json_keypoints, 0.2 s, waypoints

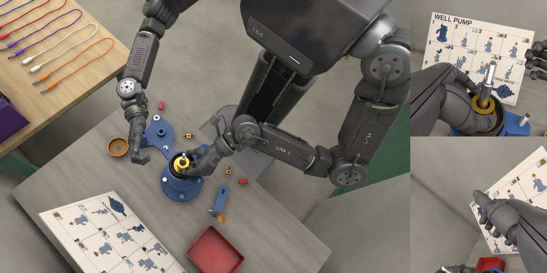R 485 -62 280, -13 99 0, 99 13 0, 0, tips 54 80 67, 20 68 88, 4 71 93, -11 65 89, -27 58 77. L 444 -3 217, 36 -65 -67, -87 -49 0, 19, tips 13 -18 105, 13 -63 105, 5 -36 63, -8 -34 55, -18 -33 50. Base. Camera 616 144 962, -34 -20 -92, -68 73 9
{"right": {"points": [501.1, -180.7, 279.8, 475.3, -63.1, 280.4, 495.2, -60.5, 280.3], "thumb": [53.9, 80.3, 67.4], "index": [19.8, 67.7, 87.9], "middle": [4.2, 71.0, 93.0], "ring": [-10.7, 65.3, 88.6], "little": [-26.7, 57.6, 76.6]}, "left": {"points": [400.5, 75.6, 296.9, 427.2, -12.2, 217.1, 461.3, 6.9, 217.1], "thumb": [12.7, -17.6, 104.5], "index": [12.6, -62.5, 105.5], "middle": [5.3, -36.2, 62.8], "ring": [-8.3, -33.8, 55.3], "little": [-17.6, -32.9, 49.7]}, "base": [0.0, 0.0, 0.000]}

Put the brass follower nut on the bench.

{"right": {"points": [501.0, -180.5, 278.3, 475.3, -62.9, 280.3, 495.1, -60.2, 280.3], "thumb": [53.7, 80.3, 66.6], "index": [19.9, 67.8, 87.9], "middle": [4.2, 71.1, 93.0], "ring": [-10.7, 65.4, 88.7], "little": [-27.1, 57.5, 76.8]}, "left": {"points": [400.6, 75.4, 296.9, 434.8, -8.1, 217.1, 453.9, 2.6, 217.0], "thumb": [14.8, -40.0, 98.5], "index": [15.7, -37.6, 98.5], "middle": [5.4, -36.2, 58.7], "ring": [-8.3, -33.8, 51.9], "little": [-17.6, -32.9, 47.7]}, "base": [-0.6, -0.2, -0.001]}
